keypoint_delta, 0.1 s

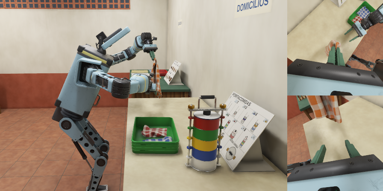R 56 408 1640, 23 59 77, 96 -1 -28, 63. L 79 172 1836, 28 82 -50, -88 0 -48, 3. Base. Camera 580, 0 25 97, 100 0 0

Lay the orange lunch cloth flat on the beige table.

R490495518518499502513498490 L494500497508500503513500512 B500500500
